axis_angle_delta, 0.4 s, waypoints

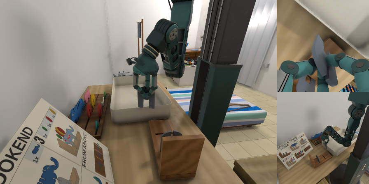R 239 216 179, 1 -4 -100, -93 -36 1, 1, tips 0 -6 151, 12 7 151, -5 3 151. Base. Camera 230 681 404, 8 -90 -42, -100 -7 -2

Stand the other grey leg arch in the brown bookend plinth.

position: -6.9 5.5 -1.7; rotation: 0.01 0.03 1.00 14.1; gripper: 1.9; thumb: 0.0 2.1 -1.3; index: -2.6 -1.4 -1.8; middle: 2.5 -1.5 -2.2
base: 0.0 0.0 0.0
